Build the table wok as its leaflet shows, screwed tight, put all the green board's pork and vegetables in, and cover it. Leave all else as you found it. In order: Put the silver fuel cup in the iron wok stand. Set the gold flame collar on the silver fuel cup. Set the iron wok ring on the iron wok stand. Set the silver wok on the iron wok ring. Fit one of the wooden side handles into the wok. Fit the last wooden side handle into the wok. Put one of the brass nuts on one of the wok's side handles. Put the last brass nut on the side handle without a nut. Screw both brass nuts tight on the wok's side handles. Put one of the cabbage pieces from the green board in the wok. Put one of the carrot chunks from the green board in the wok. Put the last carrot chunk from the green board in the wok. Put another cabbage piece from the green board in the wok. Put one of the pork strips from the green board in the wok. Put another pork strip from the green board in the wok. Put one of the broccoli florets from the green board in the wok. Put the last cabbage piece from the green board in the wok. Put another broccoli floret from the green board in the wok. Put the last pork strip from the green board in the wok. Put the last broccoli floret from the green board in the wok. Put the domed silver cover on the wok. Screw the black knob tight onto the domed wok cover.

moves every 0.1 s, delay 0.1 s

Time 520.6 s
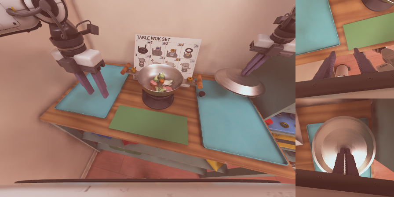C550 R626576358508599515589500455005e619528275 L449575317500600500596500471058e386517278 E500550

R480442501
R464453500
R449472500e490486504
R439490500e492493504
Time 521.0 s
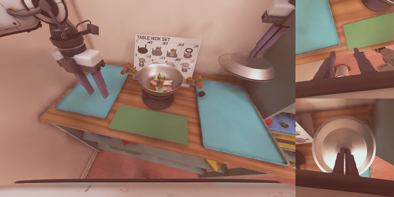C550 R616553358508598515589500454005e612517279 L449575317500600500596500471058e386517278 E500550

R436500499
R435502499
R434503500
R434503500
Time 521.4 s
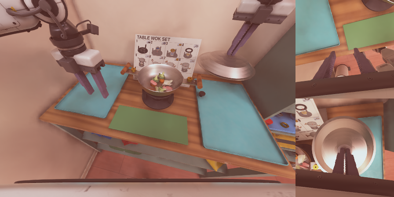C550 R588553358509598515589499454005e608515282 L449575317500600500596500471058e386517278 E500550

R434503499
R435503499e473491514
R435503500e468488514
R436502500e464492515
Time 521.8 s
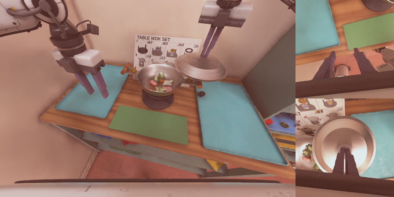C550 R559555358508598515589499454005e597514289 L449575317500600500596500471058e386517278 E500550

R435502500e459495515
R436502500
R438504500
R443505499
